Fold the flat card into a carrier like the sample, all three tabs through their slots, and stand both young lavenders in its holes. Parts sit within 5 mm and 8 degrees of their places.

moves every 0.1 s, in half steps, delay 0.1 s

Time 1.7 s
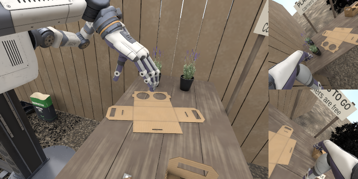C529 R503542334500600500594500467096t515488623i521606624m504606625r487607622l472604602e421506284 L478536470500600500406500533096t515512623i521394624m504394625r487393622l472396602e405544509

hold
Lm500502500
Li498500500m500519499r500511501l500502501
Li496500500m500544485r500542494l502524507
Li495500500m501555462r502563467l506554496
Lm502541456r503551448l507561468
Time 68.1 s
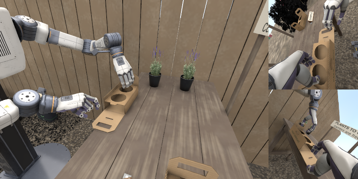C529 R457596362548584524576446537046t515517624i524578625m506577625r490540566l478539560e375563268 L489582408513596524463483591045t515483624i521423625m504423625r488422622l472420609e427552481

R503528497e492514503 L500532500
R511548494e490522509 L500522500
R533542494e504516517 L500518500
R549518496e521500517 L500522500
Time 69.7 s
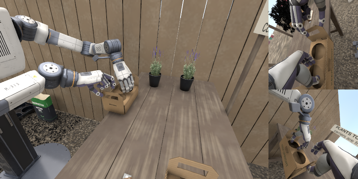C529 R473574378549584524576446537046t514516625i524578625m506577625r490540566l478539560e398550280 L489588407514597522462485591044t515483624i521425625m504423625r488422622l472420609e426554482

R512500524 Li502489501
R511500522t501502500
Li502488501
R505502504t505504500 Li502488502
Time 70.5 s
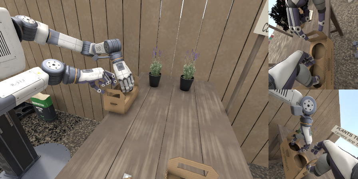C529 R471571379549584524575446537044t517519624i524578625m506577625r490540566l478539560e398549279 L489587408514597522462485591045t515483624i521424626m504423625r488422622l472420609e426554482

R469468492500500500500t498497500e495478481 L508512497
R490490498 L518512492
L532512489
L543512485
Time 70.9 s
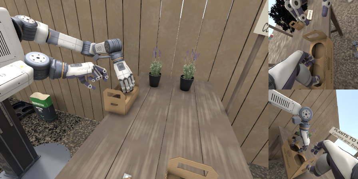C529 R465565377549584524575445537046t516517624i524578625m506577625r490540566l478539560e397547277 L491587407514596522463484591046t515483624i523420626m504423625r488422622l472420609e428553479

R504502500 L550512483i500492500
L554512483i499493500
L559514482
L559512481i499495500
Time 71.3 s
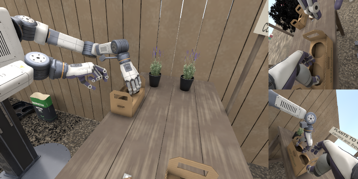C529 R465565377549584524575446537046t515517624i524578625m506577625r490540566l478539560e397547277 L499587404513597522463484591047t515483624i523419626m504423625r488422622l472420609e432553473

L557512482i499496500
L552512484i499496500
L542512487i499496500
L532510491i499497500
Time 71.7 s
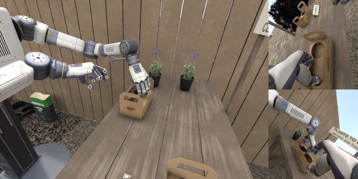C529 R465566377549584524575446537046t515517624i524578625m506577625r490540566l478539560e397547277 L511587400513597523463484591047t515483624i521420626m504423625r488422622l472420609e437551463

L519504497
L509494499i500497500
L504470500
L500440500i500502500
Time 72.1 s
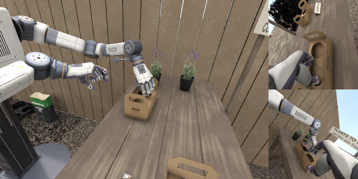C529 R466566377549584524575446537046t515517624i524578625m506577625r490540566l478539560e397547277 L515587398513596523463483591048t515483624i520418625m504423625r488422622l472420609e439549459

L498408499i500504500
L498392499i500505500e517446500
L500388500
L500394500
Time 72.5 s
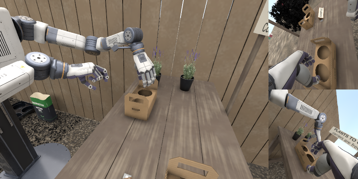C529 R466566377549584524575446537046t515517624i524578625m506577625r490540566l478539560e397547277 L515570398513596524463483591046t515483624i521421625m504423625r488422622l472420609e441541459

L500420500
L500450500
L500476500
hold
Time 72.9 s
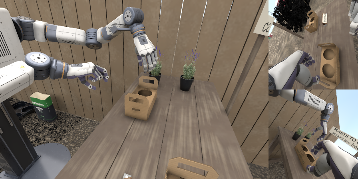C529 R466566377549584524575446537046t515517624i524578625m506577625r490540566l478539560e397547277 L515552398513596524463483591045t515483624i521423625m504423625r488422622l472420609e444532457

hold
hold
Lt500504501i501496501m500498501r500501499
Lt500512502i501487502m500491502r500515494l501507500
Lt500521500i502478500m501481501r501533475l504528491
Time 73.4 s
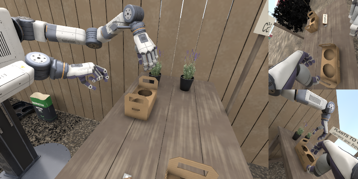C529 R466566377549584524575446537046t515517624i524578625m506577625r490540566l478539560e397547277 L515552398513596524463483591050t515485625i521420626m504422626r488423621l472420609e444532457

Lt500523498i502478498m502475499r502535456l507541470
Lt500518497m502480498r502520454l505531455
Li501493498m501489499r501506471l502513462
Lr501500488l500501483
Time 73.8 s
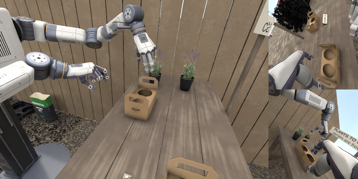C529 R466566377549584524575446537046t515517624i524578625m506577625r490540566l478539560e397547277 L515552398513596524463483591096t515511623i523395625m506395625r490460570l479462566e444532457

Lt500501500r500499497
Lr500500498l501500498
Lr500500499e500514489
Le499530476
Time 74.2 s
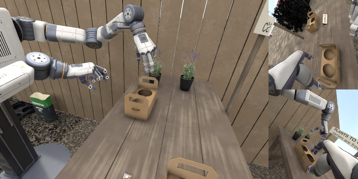C529 R466566377549584524575446537046t515517624i524578625m506577625r490540566l478539560e397547277 L515552399513596524463483591096t515513623i523397625m506394625r490460566l479462562e444532457

Ll500499499e498542462
Le496544455
Le497538454
Ll500500499e496534451
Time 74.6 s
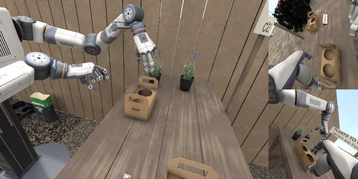C529 R466566377549584524575446537046t515517624i524578625m506577625r490540566l478539560e397547277 L515552398513596523463483591096t515512623i523397625m506394625r490460566l479461560e443541448

Le495530448
Le493526448
Le494520444
Le492518443
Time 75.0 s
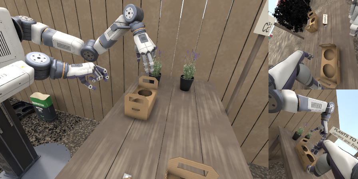C529 R466566377549584524575446537046t515517624i524578625m506577625r490540566l478539560e397547277 L515552399513596523463483591096t515512623i523397625m506394625r490460566l479461559e442546440

Le492514445
hold
Le497502481
hold
